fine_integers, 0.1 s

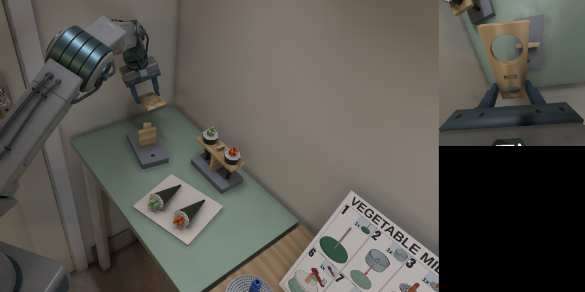R 738 -48 162, 18 -16 -97, -68 69 -24, 57. Base. Camera -150 -454 820, 75 12 -66, 27 -95 13
73825,-4839,16189,-11446,27929,-3282,5731,0,0,0

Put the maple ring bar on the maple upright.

71531,-3584,13298,-11531,28985,-4059,4805,-1,0,-3
